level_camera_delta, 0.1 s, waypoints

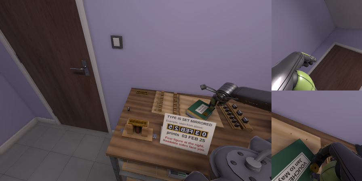R 487 501 503, 0 100 -1, 61 1 79, 16, tips 14 31 124, 24 63 125, 6 62 125, -9 40 63, -21 39 56. L -492 80 -24, 14 -12 98, 92 38 -8, 96, tips 15 12 123, 21 -106 124, 4 -106 125, -13 -107 122, -28 -104 102. Base. Head -33 36. Camera 573, 0 59 81, 100 0 0

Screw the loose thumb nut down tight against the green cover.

R501499502501574500485t503520493i498490497m499490496r500500496l501501498 L499500500500500500500 B500500500 E501500
